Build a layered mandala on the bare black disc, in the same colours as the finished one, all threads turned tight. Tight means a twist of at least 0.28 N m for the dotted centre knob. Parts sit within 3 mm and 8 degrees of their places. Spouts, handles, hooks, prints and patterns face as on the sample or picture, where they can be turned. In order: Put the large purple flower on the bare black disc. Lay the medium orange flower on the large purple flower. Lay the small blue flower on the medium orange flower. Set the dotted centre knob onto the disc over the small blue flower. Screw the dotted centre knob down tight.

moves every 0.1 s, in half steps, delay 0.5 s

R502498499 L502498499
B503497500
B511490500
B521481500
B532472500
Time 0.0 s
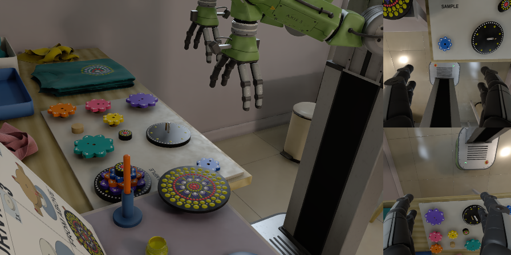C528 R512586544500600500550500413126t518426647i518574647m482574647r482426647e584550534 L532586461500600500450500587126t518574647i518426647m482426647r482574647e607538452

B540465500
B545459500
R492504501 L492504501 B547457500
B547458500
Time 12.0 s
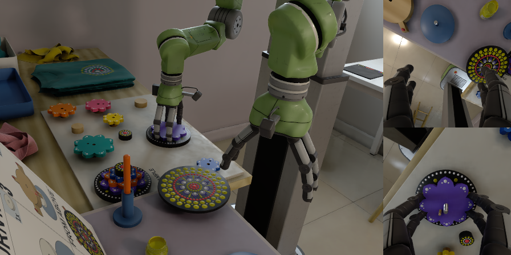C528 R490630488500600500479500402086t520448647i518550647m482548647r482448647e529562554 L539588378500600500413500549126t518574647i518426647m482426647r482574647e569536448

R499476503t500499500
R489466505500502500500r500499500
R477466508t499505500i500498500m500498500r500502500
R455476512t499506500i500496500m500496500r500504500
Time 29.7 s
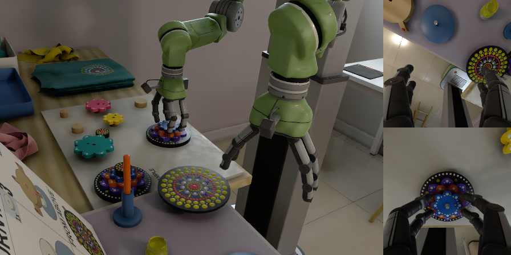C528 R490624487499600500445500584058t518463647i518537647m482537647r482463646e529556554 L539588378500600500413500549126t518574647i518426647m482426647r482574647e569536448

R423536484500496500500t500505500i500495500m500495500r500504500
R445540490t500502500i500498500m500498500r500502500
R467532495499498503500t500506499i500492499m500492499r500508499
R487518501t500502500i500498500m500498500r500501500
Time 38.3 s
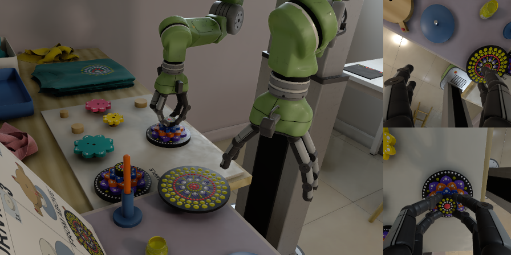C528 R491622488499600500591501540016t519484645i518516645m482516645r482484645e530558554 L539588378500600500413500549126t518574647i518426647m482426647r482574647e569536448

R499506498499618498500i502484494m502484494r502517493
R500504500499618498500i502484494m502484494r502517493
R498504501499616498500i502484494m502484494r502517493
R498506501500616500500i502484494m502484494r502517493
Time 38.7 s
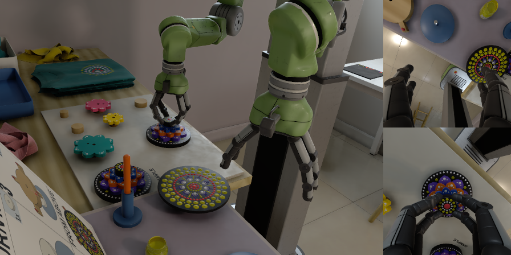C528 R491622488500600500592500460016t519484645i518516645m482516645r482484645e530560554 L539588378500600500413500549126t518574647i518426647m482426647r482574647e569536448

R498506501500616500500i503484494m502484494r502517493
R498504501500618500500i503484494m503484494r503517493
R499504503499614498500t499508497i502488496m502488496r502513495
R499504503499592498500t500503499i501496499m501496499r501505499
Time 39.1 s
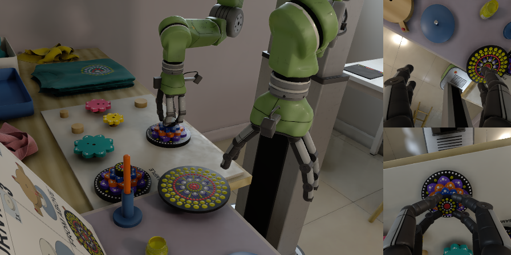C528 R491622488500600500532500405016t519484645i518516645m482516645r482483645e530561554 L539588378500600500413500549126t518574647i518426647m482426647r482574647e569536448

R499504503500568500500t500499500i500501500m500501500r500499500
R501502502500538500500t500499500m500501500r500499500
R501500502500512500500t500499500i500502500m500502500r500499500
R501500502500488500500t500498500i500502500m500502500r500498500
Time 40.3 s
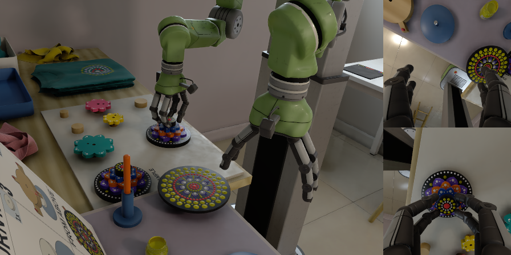C528 R491622488500600500445500416031t519476646i518523646m482523646r482476646e530562554 L539588378500600500413500549126t518574647i518426647m482426647r482574647e569536448

R501498502501392502500
R501500502500392500500
R503500501500392500500
R501498502498392501500
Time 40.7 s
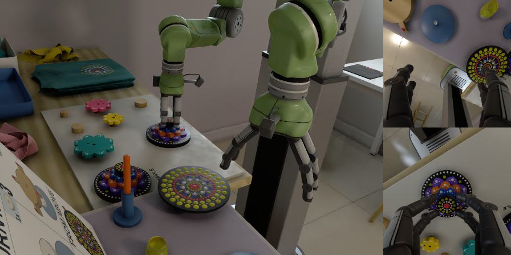C528 R491622488500600499519499402035t518474647i518525646m482525646r482475646e530561554 L539588378500600500413500549126t518574647i518426647m482426647r482574647e569536448

R501498502498392501500
R501500502501392502500
R500500500501392502500
R501500502500392500500
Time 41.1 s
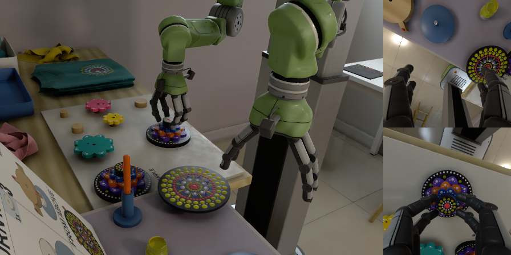C528 R491622488500600500582500443035t518474647i518525646m482525646r482475646e530560554 L539588378500600500413500549126t518574647i518426647m482426647r482574647e569536448

R501500502500392500500
R501500502500394500500
R501498502498392501500
R502498504498392501500
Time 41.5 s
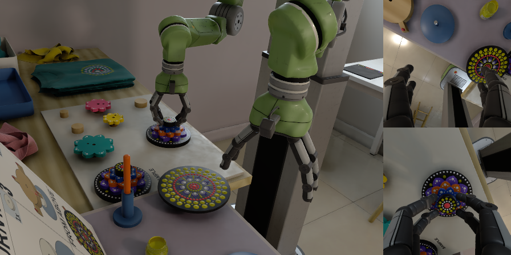C528 R491622487500600500598500517035t518474647i518525646m482526646r482475646e530559554 L539588378500600500413500549126t518574647i518426647m482426647r482574647e569536448

R502500504501392502500
R501500502501392502500
R500498500500392500500
R501498502500392500500
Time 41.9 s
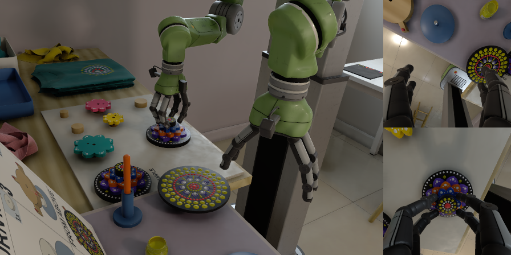C528 R491622487500600500559500581035t518474647i518525646m482526646r482475646e530558554 L539588378500600500413500549126t518574647i518426647m482426647r482574647e569536448

R501500502500392500500
R501500502498392501500
R501500502498392501500t500503500i500498500m500498500r500502500
R501498502500392500500t500505500i500495500m500495500r500505500
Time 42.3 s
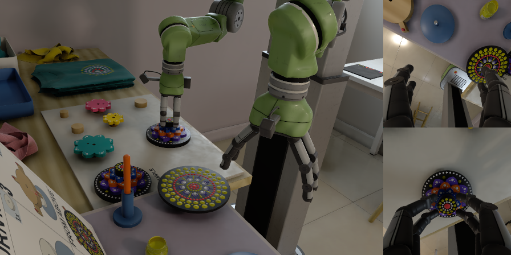C528 R491622488500600500485500599035t518474647i518525646m482526646r482475646e530557554 L539588378500600500413500549126t518574647i518426647m482426647r482574647e569536448

R503498501500396500500t500505500
R503500501500414500500t500505500i500495500m500495500r500505500
R501500502500436500500t500505500i500495500m500495500r500505500
R501500502500464500500t500505500i500495500m500499500r500505500
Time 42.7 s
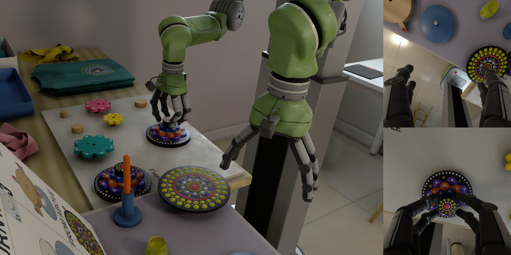C528 R491622488500600499420500560035t518474647i518525646m482525646r482475646e530555554 L539588378500600500413500549126t518574647i518426647m482426647r482574647e569536448

Rt500501500i500499500r500501500
Rt500505497i500492497m500492497r500507497
Rt500510495i500484494m500484494r500514494
R500500500500502500500t500514494i500479491m500479492r500519492
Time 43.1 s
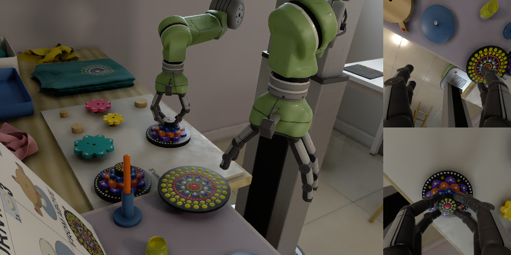C528 R491622488500600500400500497023t518481647i518520647m482520646r482480646e530554554 L539588378500600500413500549126t518574647i518426647m482426647r482574647e569536448

R500502500500516500500i500481492m500481493
R501504502500534500500
R501502502498564501500i500483493
R501502502500592500500
R500504500500606500500
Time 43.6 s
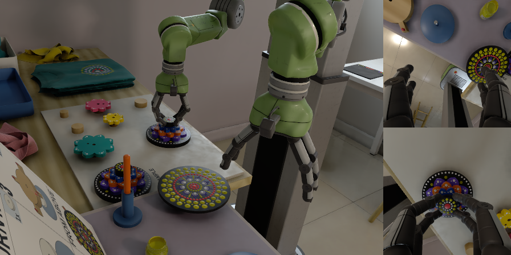C528 R491622488500600500401500487018t518484646i518518646m482518646r482483646e530554554 L539588378500600500413500549126t518574647i518426647m482426647r482574647e569536448

R500504500500610500500
R500502500500610500500
R500502500500610500500
R500504500500610500500
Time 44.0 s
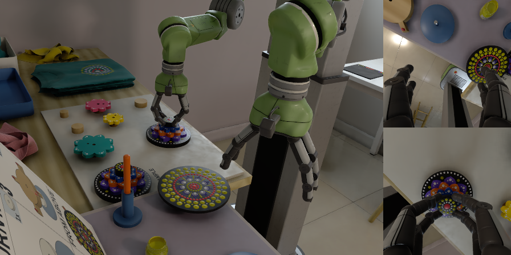C528 R491622488500600499401500511016t519484646i518516646m482517646r482483646e530554554 L539588378500600500413500549126t518574647i518426647m482426647r482574647e569536448

R500504500498610501500
R500502500498610501500
R498502501500610500500
R498504501500610500500
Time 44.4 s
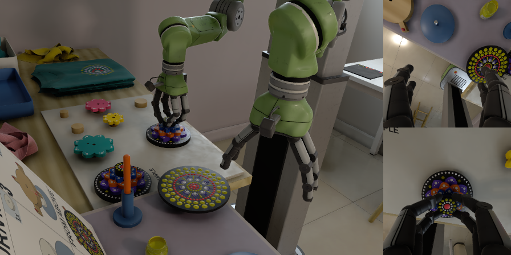C528 R491622488500600500436500577016t519484646i518516646m482517646r482483646e530556554 L539588378500600500413500549126t518574647i518426647m482426647r482574647e569536448

R498504501500610500500
R498502501500610500500
R498502501500608500500
R498504501500608500500
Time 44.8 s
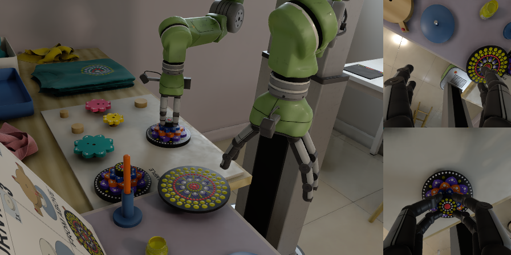C528 R491622488499600499508501600016t519484646i518517646m482517646r482484645e530557554 L539588378500600500413500549126t518574647i518426647m482426647r482574647e569536448

R499504503500610500500
R499502503500612500500
R499504503500610500500
R499504503500610500500
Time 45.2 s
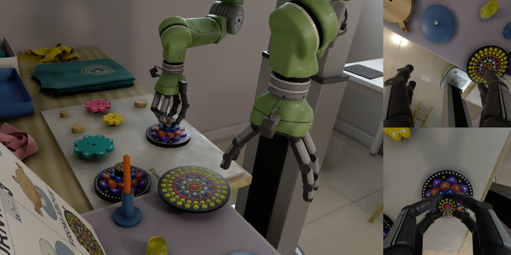C528 R491622488500600500575500566016t519484646i518517646m482517646r482484645e530558554 L539588378500600500413500549126t518574647i518426647m482426647r482574647e569536448

R499502503500608500500
R501502502500610500500
R501504502500610500500
R501504502500610500500
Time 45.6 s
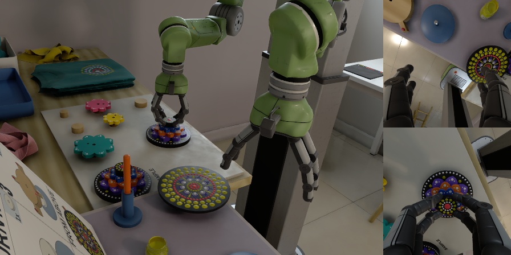C528 R491622488500600500600500494016t519484646i518517646m482517646r482484645e530560554 L539588378500600500413500549126t518574647i518426647m482426647r482574647e569536448

R501502502500610500500
R501502502500608500500
R501504502500610500500
R501504502500610500500t499511496i501482493m501482493r501517494
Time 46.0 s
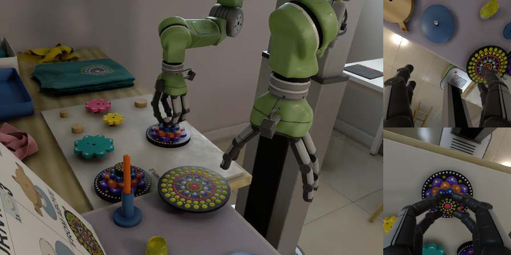C528 R491622488500600500568500426016t519484646i518517646m482517646r482484645e530561554 L539588378500600500413500549126t518574647i518426647m482426647r482574647e569536448

R501502502500606500500t499509497i501486495m501486495r501513495
R501502502500588500500t500503499i500495499m500495499r500505499
R501500502500566500500t500500499i500501500m500501500r500499500
R501500502498538501500t500499500i500501500m500501500
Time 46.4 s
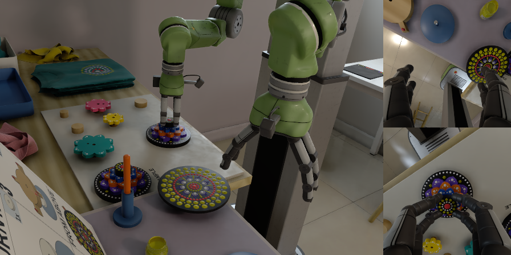C528 R491622488500600500497500400016t519484646i518517646m482517646r482484645e530561554 L539588378500600500413500549126t518574647i518426647m482426647r482574647e569536448

R501498502498512501500t500499500i500502500m500501500r500499500
R501498502500488500500t500498500i500502500m500502500r500498500
R501498502500466500500t500494500i500506500m500506500r500494500
R501500502500436500500t500493500i500507500m500507500r500493500
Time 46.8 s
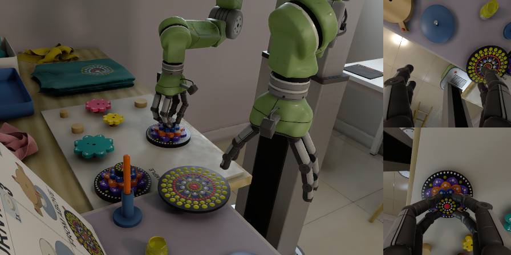C528 R491622488500600500432500427017t519484646i518517646m482517646r482483646e529562554 L539588378500600500413500549126t518574647i518426647m482426647r482574647e569536448

R501500502500408500500i500505500m500505500r500495500
R501500502500396500500i500502500m500502500r500498500
R501498502500394500500
R501500502500392500500
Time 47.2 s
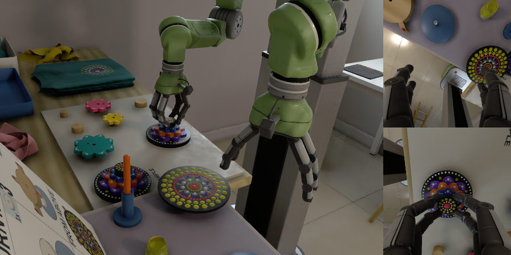C528 R491622488500600500423500436022t519481646i518520646m482520646r482481646e530562554 L539588378500600500413500549126t518574647i518426647m482426647r482574647e569536448

R500500500501392502500
R501500502501392502500
R501498502500392500500
R501498502500392500500
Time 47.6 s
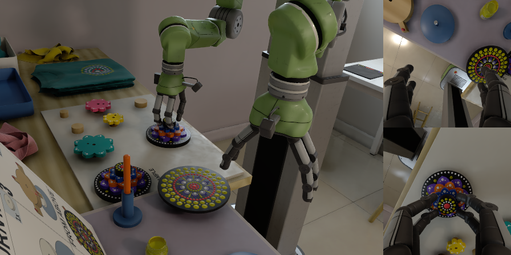C528 R491622488500600500471500404035t519474646i518526646m482526646r482474646e530562554 L539588378500600500413500549126t518574647i518426647m482426647r482574647e569536448

R501500502500392500500
R501500502500392500500
R501498502500392500500
R501500502500392500500
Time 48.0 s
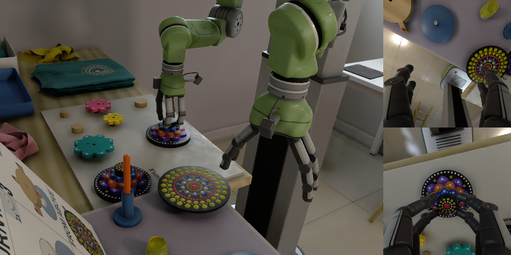C528 R491622488500600500554500416035t519474646i518526646m482526646r482475646e530561554 L539588378500600500413500549126t518574647i518426647m482426647r482574647e569536448

R501500502500392500500
R501500502500392500500
R501498502498392501500
R501498502498392501500
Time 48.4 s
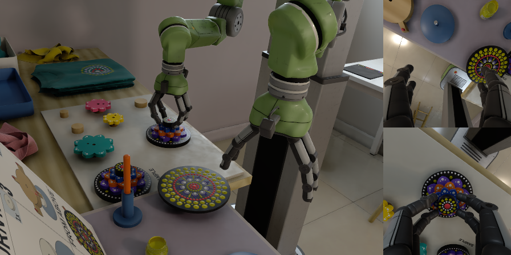C528 R491622488500600500595500469035t519474646i518526646m482526646r482475646e530560554 L539588378500600500413500549126t518574647i518426647m482426647r482574647e569536448

R501500502501392502500
R501500502501392502500
R501500502500392500500
R501498502500392500500
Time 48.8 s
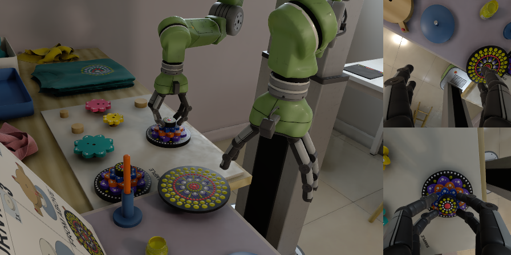C528 R491622488500600500590500544035t519474646i518526646m482526646r482475646e530559554 L539588378500600500413500549126t518574647i518426647m482426647r482574647e569536448

R501500502500392500500
R501498502500392500500
R501500502500392500500
R501498502500392500500
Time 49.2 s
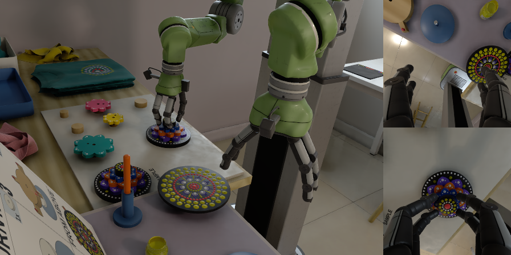C528 R490622488500600500533500594035t519474646i518526646m482526646r482475646e530558554 L539588378500600500413500549126t518574647i518426647m482426647r482574647e569536448

R501498502500392500500t499502500i500498500m500498500r500502500
R501500502500392500500t499504500i500496500m500496500r500504500
R501500502498396501500i500496500m500496500
R503500501498414501500t500504500i500496500m500496500r500504500
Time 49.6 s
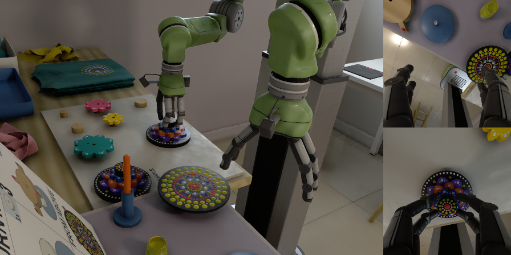C528 R491622488500600500457500590035t519474646i518526646m482526646r482475646e530557554 L539588378500600500413500549126t518574647i518426647m482426647r482574647e569536448

R501498502500436500500t500504500i500496500m500496500r500504500
R501500502500464500500i500496500m500496500r500504500
Rt500499500i500496500m500496500r500504500e497486497
R501500502500498500500i500496500m500501500r500499500
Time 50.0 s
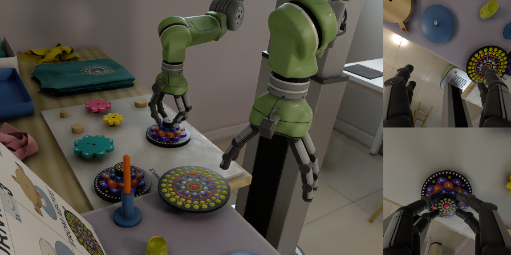C528 R490622488500600500406500535032t518476646i518524646m482524646r482476646e530555554 L539588378500600500413500549126t518574647i518426647m482426647r482574647e569536448

Rt500503500i500496499m500496499r500504499
Rt500509498i500489496m500489496r500512496
R501500502500504500500t500510497i500486495m500486495r500515495
R501502502500516500500i500487495
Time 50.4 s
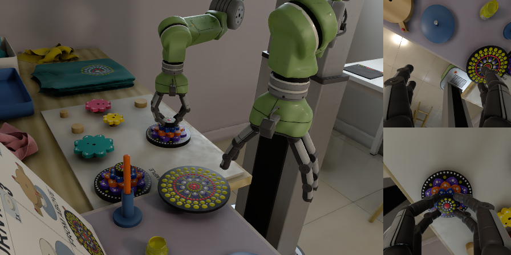C528 R491622488500600500401500488023t518481646i518519646m482519646r482480646e530554554 L539588378500600500413500549126t518574647i518426647m482426647r482574647e569536448

R501504502500534500500
R501504502500564500500
R501504502500592500500t500509497i500486495m500486495r500514495
R501504502500606500500t500510496i500484494m500484494r500516494
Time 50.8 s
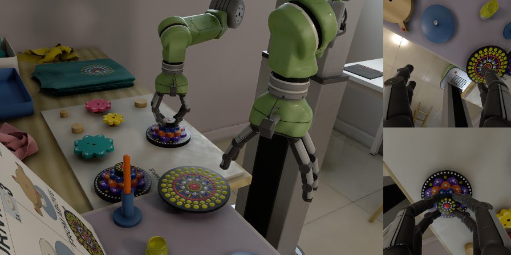C528 R491622488500600500401500487020t518481646i518517646m482518646r482481646e530553554 L539588378500600500413500549126t518574647i518426647m482426647r482574647e569536448

R502504504500610500500t500511495i500482492m500483493r500518492
R502504504500610500500
R501504502500610500500i500483493r500518493
R503504501500610500500
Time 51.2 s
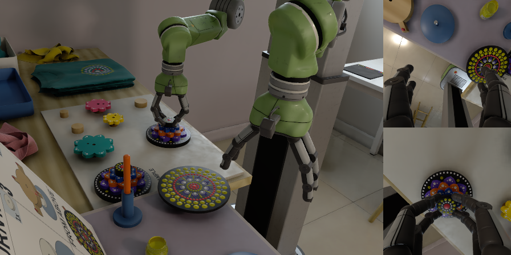C528 R491622488500600500401500511018t518483646i518516646m482517646r482482646e530554554 L539588378500600500413500549126t518574647i518426647m482426647r482574647e569536448

R503502501500610500500
R503502501500610500500
R501504502500608500500
R503502501500608500500
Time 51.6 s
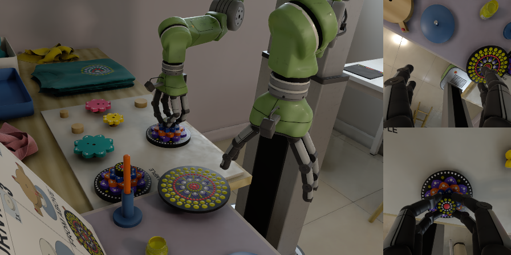C528 R491622488500600500436500577016t519483645i518516645m482516645r482483645e530555554 L539588378500600500413500549126t518574647i518426647m482426647r482574647e569536448

R503502501500610500500
R503504501500610500500
R501504502500610500500
R501502502500608500500
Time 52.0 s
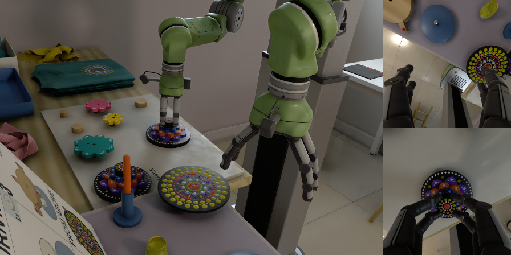C528 R491622488500600500508500600016t519484645i518516645m482516645r482483645e530557554 L539588378500600500413500549126t518574647i518426647m482426647r482574647e569536448

R500502500500610500500
R501504502500610500500
R501502502500610500500
R501502502499608498500
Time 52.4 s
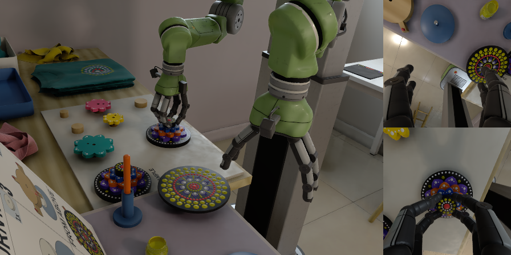C528 R491623488500600500575500566016t519484645i518516645m482516645r482483645e530558554 L539588378500600500413500549126t518574647i518426647m482426647r482574647e569536448

R500504500500608500500
R501504502500610500500
R501502502500610500500
R501502502500610500500
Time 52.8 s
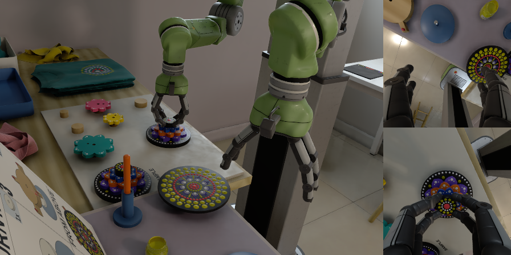C528 R491623488500600500600500494016t519484645i518516645m482516645r482483645e530559554 L539588378500600500413500549126t518574647i518426647m482426647r482574647e569536448

R501504502500608500500
R501504502500608500500
R501502502499610498500t499510496i501484493m501484494r501518493
R501502502499610498500i501484493m501484494r501518493
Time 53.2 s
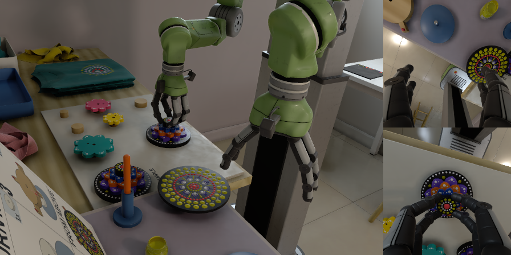C528 R491623487500600500568500426016t519484645i518516645m482516645r482483645e530560554 L539588378500600500413500549126t518574647i518426647m482426647r482574647e569536448

R501502502500606500500t499508497i501488495m501488495r501514495
R501502502500590500500t500503499i500496499m500496499r500505499
R501500502500566500500t500499500i500501500m500501500r500499500
R501498502500536500500t500499500i500501500r500499500
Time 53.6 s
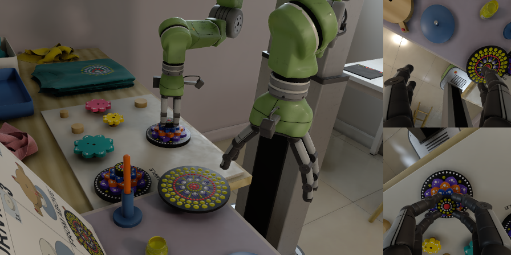C528 R491623487500600500497500400016t519484645i518516645m482516645r482482645e530561554 L539588378500600500413500549126t518574647i518426647m482426647r482574647e569536448

Rt500499500i500501500m500501500r500498500
R501498502500488500500t500498500i500502500m500501500r500498500
R501498502500466500500t500495500i500506500m500505500r500496500
R501500502500434500500t500494500i500507500m500507500r500495500
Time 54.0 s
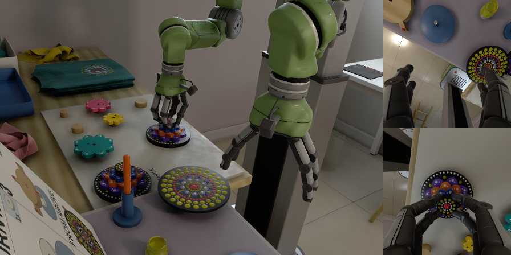C528 R491623487500600500432500427017t519483645i518516646m482517645r482482646e530562554 L539588378500600500413500549126t518574647i518426647m482426647r482574647e569536448

R501500502500408500500t499496501
R501498502500396500500i500503501m500503501
R501498502500392500500
R501500502500392500500
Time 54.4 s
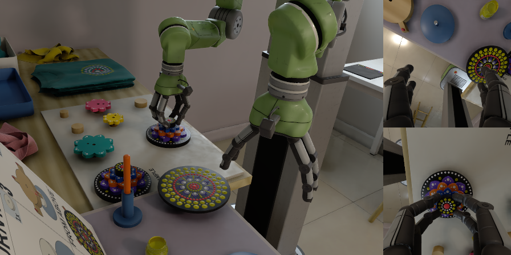C528 R491622487500600500423500436022t519481646i518519646m482519646r482479646e529562554 L539588378500600500413500549126t518574647i518426647m482426647r482574647e569536448

R503500503500392500500
R503498501500392500500
R501500502500392500500
R501500502500392500500
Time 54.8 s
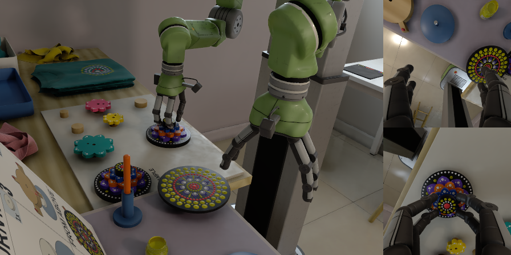C528 R491622488500600500471500404034t518475646i518525646m482525646r482475646e530562554 L539588378500600500413500549126t518574647i518426647m482426647r482574647e569536448

R501500502500392500500
R500498500500392500500
R501500502500392500500
R501500502500392500500
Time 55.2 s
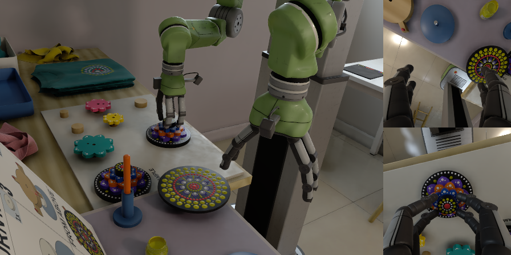C528 R491622488500600500546500411035t518475647i518526647m482526647r482475646e530561554 L539588378500600500413500549126t518574647i518426647m482426647r482574647e569536448

R502500504500392500500
R501498502500392500500
R501498502500392500500
R501498502500392500500
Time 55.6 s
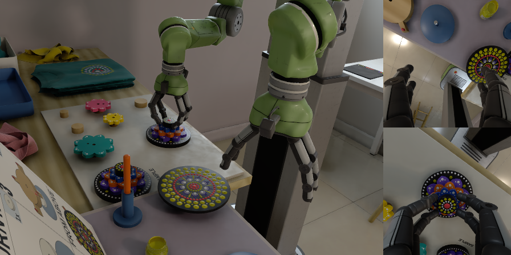C528 R491622488500600500595500469035t518475647i518526647m482526647r482474646e529560554 L539588378500600500413500549126t518574647i518426647m482426647r482574647e569536448

R501500502500392500500
R500500500498392501500
R501500502498392501500
R502500504500392500500
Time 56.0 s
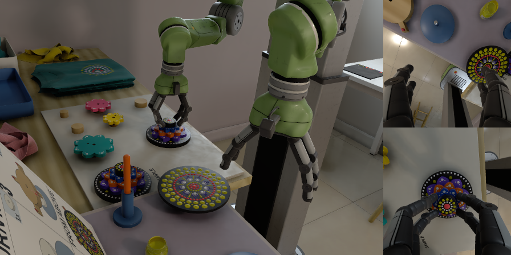C528 R491622488500600500590500544035t518475647i518526647m482526647r482474646e530559554 L539588378500600500413500549126t518574647i518426647m482426647r482574647e569536448

R501498502500392500500
R501498502500392500500
R501498502500392500500
R501500502500392500500
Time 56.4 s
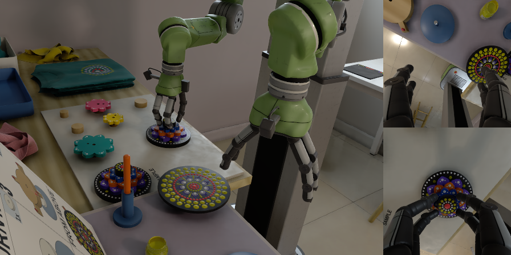C528 R491622487500600500533500594035t518475647i518526647m482526647r482474646e530558554 L539588378500600500413500549126t518574647i518426647m482426647r482574647e569536448

R501500502500392500500t500503500i500497500m500497500r500502501
R501500502500392500500t500505500i500494500m500495500r500504501
R503500501500396500500t500505500m500495500r500504500
R500498500500414500500t500505500i500494500m500495500r500506500
